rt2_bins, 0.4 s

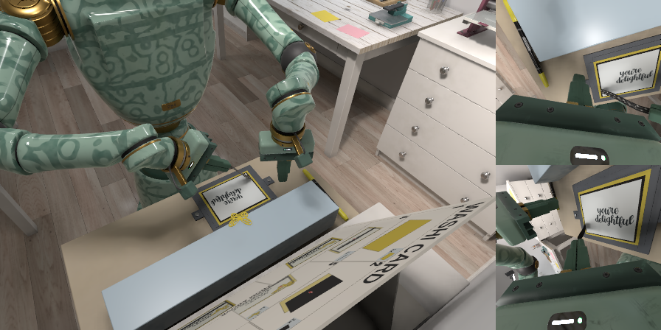R 500 -7 95, 0 76 -64, 0 -64 -76, 0. L 572 107 61, 1 1 -100, -48 -88 -1, 0. Base. Camera 945 -219 616, -58 36 -73, 53 85 0

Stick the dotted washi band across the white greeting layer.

0 127 124 128 128 128 128 255 128 128 128 128 128 128 255 128 128 128
